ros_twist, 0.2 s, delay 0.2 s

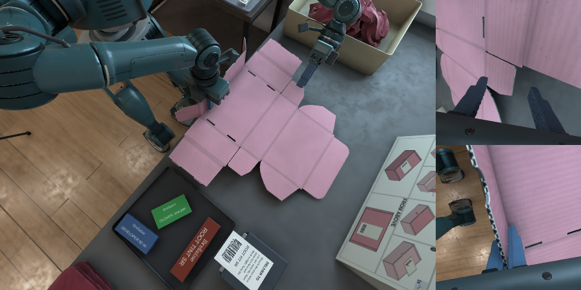R 425 -64 92, 0 0 -100, 100 1 0, 3. L 601 190 57, 1 -67 -74, -1 74 -67, 60. Base. Camera 665 -313 652, -24 27 -93, 80 60 -3

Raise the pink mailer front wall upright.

right_twist: {linear: {x: 0.002, y: 0.002, z: -0.045}, angular: {x: 0.00, y: 0.00, z: 0.00}}
right_gripper: {position: 0.004}
left_twist: {linear: {x: -0.008, y: -0.066, z: 0.027}, angular: {x: 0.43, y: 0.14, z: 0.00}}
left_gripper: {position: 0.059}
cmd_vel: {linear: {x: 0.000, y: 0.000}, angular: {z: 0.00}}
